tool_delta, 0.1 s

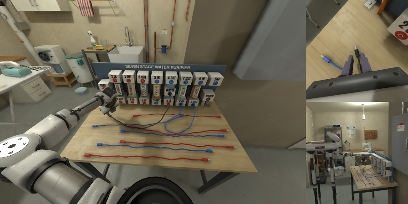R -313 535 512, -33 91 27, 62 -1 79, 23. Base. Camera 589, 0 65 76, 100 0 0

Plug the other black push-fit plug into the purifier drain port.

R500500514502499498500 B500500500
